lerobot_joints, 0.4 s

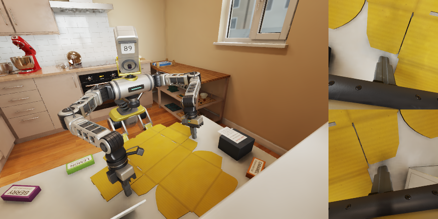R joints 91 43 -91 62 -94 77 -78, 609 -328 794, 24 1 -97, 96 14 24, 0. L joints 99 24 -103 82 -92 79 -22, 541 108 794, 20 6 -98, -97 -15 -21, 0. Torso joints 240. Base. Camera 977 -420 1309, -71 53 -45, 61 79 -3
{"right_j1.pos": 90.6, "right_j2.pos": 42.6, "right_j3.pos": -90.5, "right_j4.pos": 62.4, "right_j5.pos": -93.6, "right_j6.pos": 77.0, "right_j7.pos": -78.1, "right_grip.pos": 0, "left_j1.pos": 99.3, "left_j2.pos": 23.8, "left_j3.pos": -103.1, "left_j4.pos": 82.5, "left_j5.pos": -92.1, "left_j6.pos": 78.6, "left_j7.pos": -22.2, "left_grip.pos": 0, "t1.pos": 239.6, "forward.pos": 0.0, "left.pos": 0.0, "turn_left.pos": 0.0}

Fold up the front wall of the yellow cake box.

{"right_j1.pos": 91.0, "right_j2.pos": 42.6, "right_j3.pos": -91.1, "right_j4.pos": 67.2, "right_j5.pos": -94.3, "right_j6.pos": 78.6, "right_j7.pos": -70.8, "right_grip.pos": 0, "left_j1.pos": 98.6, "left_j2.pos": 22.2, "left_j3.pos": -102.7, "left_j4.pos": 79.2, "left_j5.pos": -91.8, "left_j6.pos": 78.1, "left_j7.pos": -26.4, "left_grip.pos": 0, "t1.pos": 239.1, "forward.pos": 0.0, "left.pos": 0.0, "turn_left.pos": 0.0}
